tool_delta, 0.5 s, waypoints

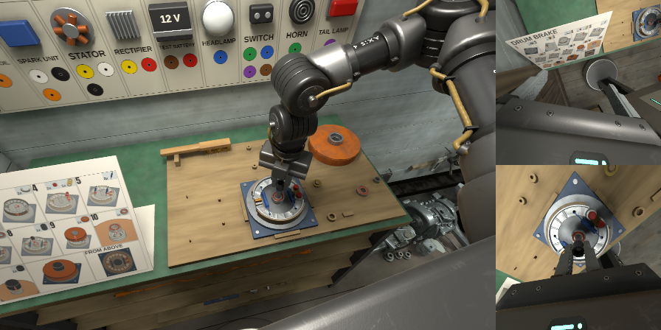R 84 508 358, 0 100 0, 92 0 -39, 20. L -426 133 123, 9 97 20, 96 -4 -26, 110. Base. Head -18 50. Camera 629, 0 77 64, 100 0 0

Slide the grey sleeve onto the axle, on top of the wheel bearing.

R500500509500500501480 L500500500500500500500 B500500500
